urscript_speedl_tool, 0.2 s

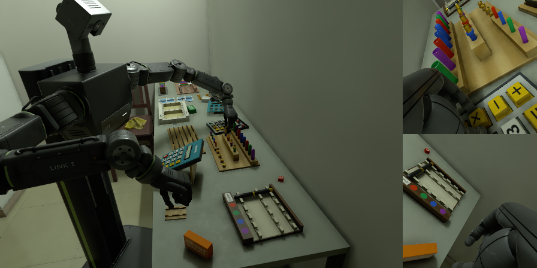R -83 428 478, 0 100 0, 98 0 18, 14, tips 13 21 105, 13 58 106, 6 36 62, -8 33 55, -18 33 50. L 105 613 1281, -11 99 -4, -33 0 94, 11, tips 13 -23 104, 13 -56 105, 6 -37 56, -8 -35 50, -18 -35 45. Base. Camera 640, -3 45 89, 100 7 0

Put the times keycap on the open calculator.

speedl(in_tool([0.000, 0.000, 0.000, 0.00, 0.00, 0.00]), a=5) # right
rq_move(213) # right
set_thumb([0.000, 0.000, 0.000]) # right
set_index([0.000, 0.000, 0.000]) # right
set_middle([0.000, 0.000, 0.000]) # right
set_ring([0.000, 0.000, 0.000]) # right
set_little([0.000, 0.000, 0.000]) # right
speedl(in_tool([0.005, -0.001, -0.025, 0.00, 0.00, 0.00]), a=5) # left
rq_move(219) # left
set_thumb([0.000, 0.000, 0.000]) # left
set_index([0.000, 0.000, 0.000]) # left
set_middle([0.000, 0.000, 0.000]) # left
set_ring([0.000, 0.000, 0.000]) # left
set_little([0.000, 0.000, 0.000]) # left
set_base([0.000, 0.000, 0.00])
